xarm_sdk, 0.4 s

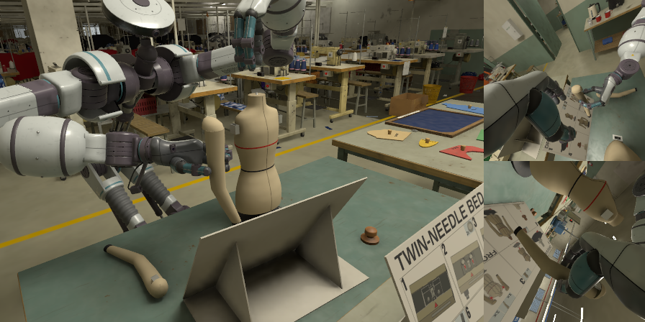R 710 -332 304, 97 -25 2, 25 97 0, 33, tips 21 30 153, 29 82 154, 6 85 154. L 722 -183 523, -1 1 -100, -22 98 1, 71, tips 21 -12 153, 30 -104 155, 6 -104 155. Base. Camera 1141 -865 593, -52 77 -38, 84 54 -3
right.set_servo_cartesian([710.2, -332.3, 303.9, -12.5, 89.0, -26.7])
right.set_gripper_position(236)
right.move_thumb(21.4, 30.1, 152.8)
right.move_index(29.1, 82.4, 154.3)
right.move_middle(5.9, 84.6, 154.4)
left.set_servo_cartesian([722.4, -183.0, 523.4, 179.6, -0.2, -167.2])
left.set_gripper_position(510)
left.move_thumb(21.1, -12.1, 153.1)
left.move_index(29.6, -103.8, 154.9)
left.move_middle(6.1, -103.9, 154.5)
base.move(0.0, 0.0, 0.0)

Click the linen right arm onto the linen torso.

right.set_servo_cartesian([711.1, -333.4, 306.7, -6.4, 88.0, -20.6])
right.set_gripper_position(132)
right.move_thumb(24.5, 63.4, 142.4)
right.move_index(28.9, 59.5, 146.4)
right.move_middle(6.5, 71.9, 150.2)
left.set_servo_cartesian([715.6, -278.4, 490.7, 180.2, -0.3, -171.4])
left.set_gripper_position(514)
left.move_thumb(21.3, -12.2, 153.0)
left.move_middle(6.0, -104.0, 154.5)
base.move(-0.1, 0.1, 0.0)
